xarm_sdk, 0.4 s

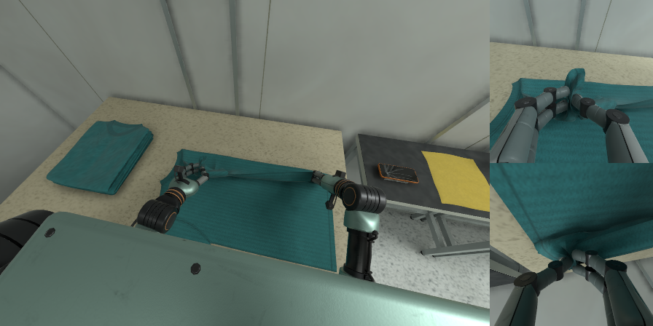R 485 -207 63, 65 15 -74, -6 99 15, 0, tips 0 -7 142, 12 9 145, -12 8 144. L 404 242 101, 89 -5 -45, -3 -100 5, 1, tips 0 8 142, 12 -10 145, -12 -10 145. Base. Head 12 57. Camera 119 14 648, 53 11 -84, 20 -98 0
right.set_servo_cartesian([484.7, -206.7, 62.5, 168.4, 40.6, 175.6])
right.set_gripper_position(0)
right.move_thumb(0.0, -7.4, 142.3)
right.move_index(11.5, 8.7, 144.5)
right.move_middle(-11.5, 8.5, 144.2)
left.set_servo_cartesian([404.2, 242.3, 100.5, 173.1, -63.3, 4.4])
left.set_gripper_position(7)
left.move_thumb(0.0, 7.7, 142.2)
left.move_index(11.5, -10.5, 145.3)
left.move_middle(-11.5, -10.3, 144.5)
base.move(0.0, 0.0, 0.0)
head.move(11.6, 57.3)

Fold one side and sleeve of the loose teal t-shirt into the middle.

right.set_servo_cartesian([504.2, -206.9, 86.9, 168.8, 39.3, 175.9])
right.move_thumb(0.0, 13.9, 129.6)
right.move_index(11.5, -9.2, 135.5)
right.move_middle(-11.5, -8.8, 135.5)
left.set_servo_cartesian([447.7, 245.7, 149.6, 173.6, -61.7, 3.9])
left.set_gripper_position(0)
left.move_thumb(0.0, -13.3, 129.9)
left.move_index(11.5, 9.2, 135.3)
left.move_middle(-11.5, 8.3, 135.5)
base.move(0.1, 0.0, 0.0)
